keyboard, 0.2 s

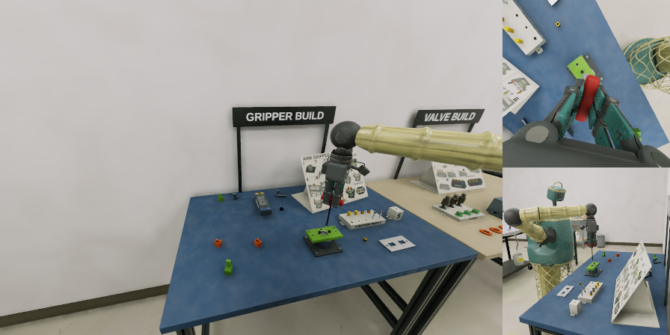R 291 340 512, 0 100 -1, -64 -1 -77, 19. Base. Camera 559, 0 39 92, 100 0 0

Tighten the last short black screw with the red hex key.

> a4 s1 q21 x19
